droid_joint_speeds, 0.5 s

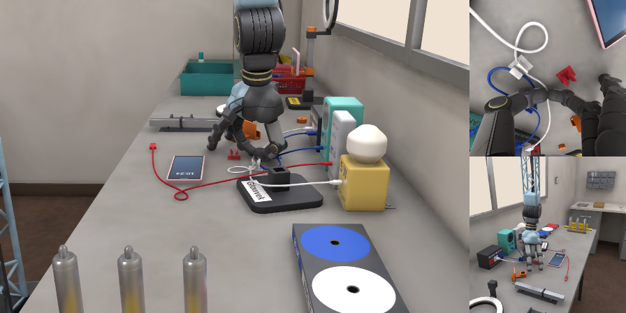R joints -18 68 -14 108 -97 -26 -38, 612 118 7, -3 23 -97, -85 51 14, 0, tips 0 -11 159, 30 102 173, 0 8 162, -30 101 173. Torso joints 732. Camera 722 -829 351, -15 93 -34, 99 16 1

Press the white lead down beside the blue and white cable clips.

[0.00, 0.01, -0.01, -0.02, -0.02, -0.01, 0.02, 0.85, 0.000, -0.032, 0.004, 0.000, 0.035, -0.026, 0.000, 0.031, 0.004, 0.000, 0.036, -0.026, 0.000]
